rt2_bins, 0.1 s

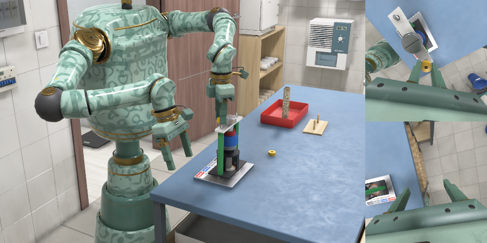R 454 -334 183, 29 1 -96, 0 -100 -1, 85. L 470 -104 233, 1 1 -100, 72 -70 0, 25. Base. Camera 1056 -1315 753, -48 80 -37, 86 51 -2

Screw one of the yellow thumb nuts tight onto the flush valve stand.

0 128 128 128 128 128 128 57 128 128 126 128 129 128 255 128 128 128
